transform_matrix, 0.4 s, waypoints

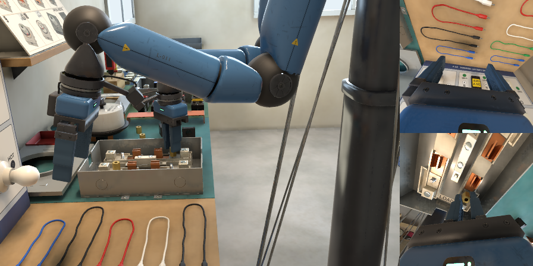R 381 -72 74, 0 0 -100, 61 -79 0, 21. L 526 306 202, 24 5 -97, -1 100 5, 94. Base. Camera 303 926 475, 0 -94 -35, -100 1 -3
right matrix: 0.792 0.611 0.000 0.381 0.611 -0.792 0.001 -0.072 0.000 -0.001 -1.000 0.074; gripper: 0.021
left matrix: -0.971 -0.007 0.240 0.526 0.005 0.999 0.049 0.306 -0.241 0.049 -0.969 0.202; gripper: 0.094
base: 0.000 0.000 0.000

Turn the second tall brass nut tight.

right matrix: 0.680 0.733 -0.001 0.381 0.733 -0.680 0.000 -0.072 0.000 -0.001 -1.000 0.075; gripper: 0.031
left matrix: -0.971 -0.007 0.238 0.526 0.004 0.999 0.045 0.306 -0.238 0.045 -0.970 0.203
